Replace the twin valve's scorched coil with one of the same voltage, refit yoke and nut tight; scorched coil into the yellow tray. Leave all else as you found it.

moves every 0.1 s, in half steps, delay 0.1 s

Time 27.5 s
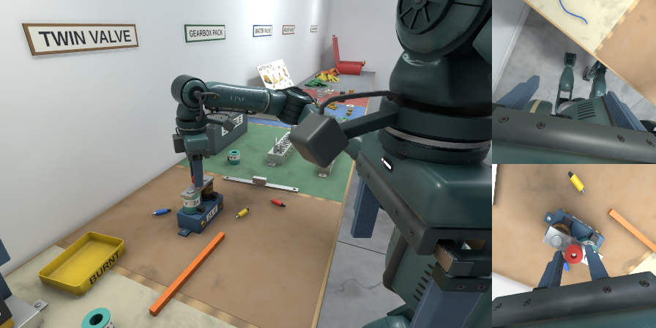C526 R471584397499600500535500406036e532549435 L532550293500600499502501600110e552514223

R500500498500596500500
R500500498500610500500
R500500498502612500500e504488499
R500500500502612500500
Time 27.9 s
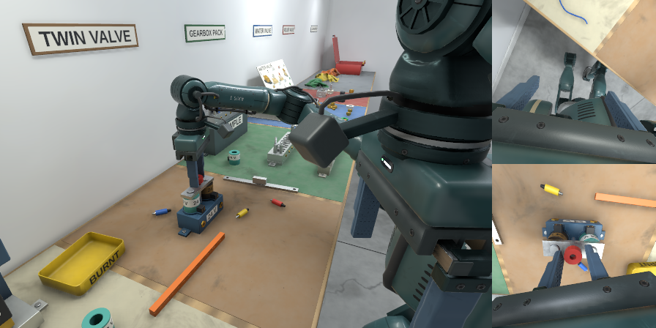C526 R471584396500600500476500403036e532548435 L532550293500600499502501600110e552514223

R500500500500612502500
R500500500500612502500
R500500500500612500500
R500500500500612500500e506486499
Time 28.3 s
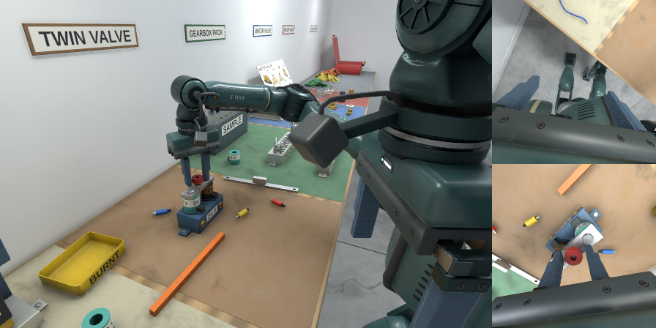C526 R471584396500600500412500452036e533546435 L532550293500600499502501600110e552514223

R500500502502612500500
R502498500502612500500
R500500500500612502500
R500502500500612502500
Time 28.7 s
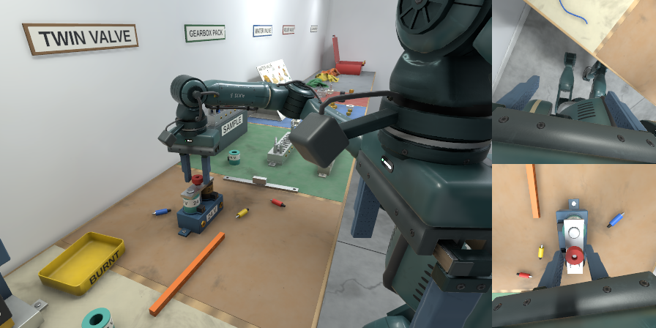C526 R471584396500600500405500532036e534544435 L532550292500600499502501600110e552514223

R500500500500612500500e504488499
R500500500502612500500
R500500500502612500500
R500500500500612502500
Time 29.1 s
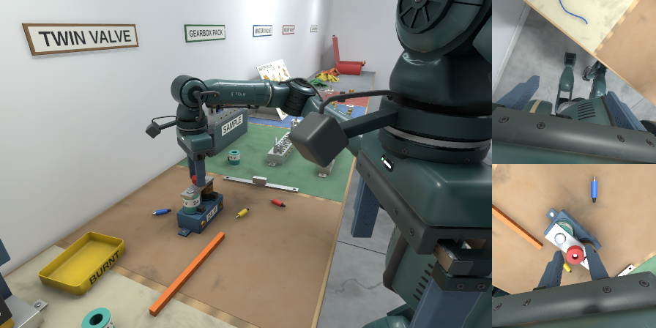C526 R471584396500600500459500591036e534542434 L532550293500600499502501600110e552514223

R500498500500612502500e505486497
R500500502500612500500
R500500500502612500500
R500500500502612500500
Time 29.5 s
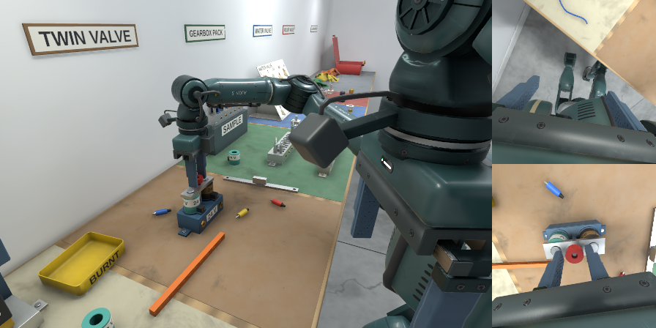C526 R471584396500600500539500592036e535540434 L532550292500600499502501600110e552514223

R500500500500612500500e505484495
R500500500500612502500
R500500500502612500500
R500500500500612500500
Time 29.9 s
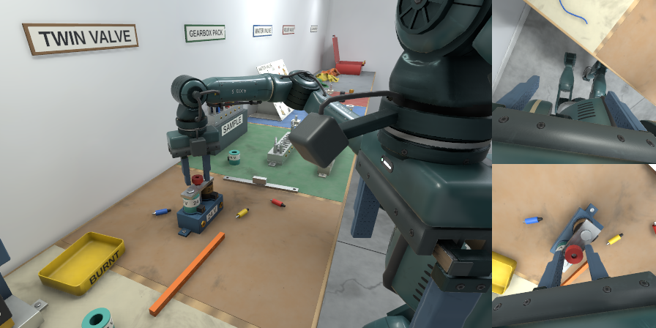C526 R471584396500600500594500533036e536537433 L532550293500600499502501600110e552514223

R500500500500612500500
R502500500500612502500e506480493
R500498500502596502481
R500498500500558500500
